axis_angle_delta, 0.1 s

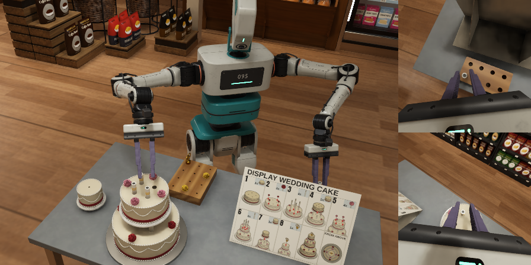R 602 -506 1155, 62 -7 -78, -12 -99 0, 30. L 575 215 930, 41 -5 -91, -12 -99 0, 30. Base. Camera 1504 -615 1979, -77 24 -59, 27 96 4

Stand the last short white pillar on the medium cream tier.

right position: 0.0 0.0 0.0; rotation: 0.74 0.67 -0.05 0.1
left position: 0.0 0.0 -1.3; rotation: -0.18 -0.95 -0.23 0.1
base: 0.0 0.0 0.0
